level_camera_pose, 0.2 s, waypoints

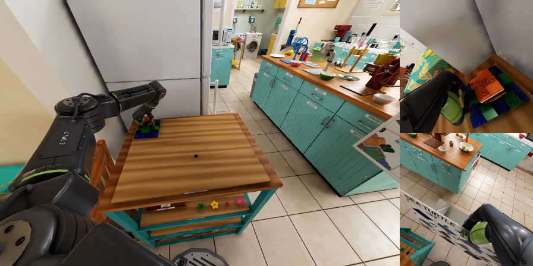R 643 70 131, -35 91 23, 93 32 18, 0, tips 14 40 124, 19 53 125, 4 53 125, -13 52 121, -27 51 109. L -295 445 573, 1 100 1, 99 -1 10, 4, tips 17 -33 107, 18 -59 108, 6 -45 64, -10 -43 56, -22 -42 51. Base. Head 24 41. Camera 1360, 0 66 75, 100 0 0
R661518283465591523593532518000t500500500i500500500m500500500r500500500l500500500 L426611393501600501599499510004t500500500i500500500m500500500r500500500l500500500 B500500500 E500500

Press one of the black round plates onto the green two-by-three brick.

R661517283465591522593532518000t505520492i501486494m500496498r500498499 L426613393501600501599499510000t500496498i501505498
